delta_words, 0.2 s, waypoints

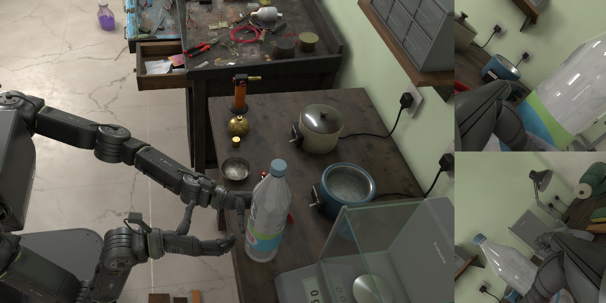R 3 749 467, 67 -4 74, 74 1 -67, 81, tips 12 -21 98, 18 99 98, 3 99 99, -11 100 96, -23 97 79. L 127 860 538, 55 6 -83, -84 2 -55, 81, tips 12 21 98, 17 -100 98, 4 -99 100, -10 -99 97, -24 -96 80. Camera 1751, 3 75 66, 100 -4 0

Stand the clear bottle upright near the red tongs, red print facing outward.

R right 1 down 1 tipaway 0 close 1t500499499i500500500m500499501r500500500l499500500 L left 16 away 33 tipaway 0 close 1i500501501m500500500r500500500l499499499
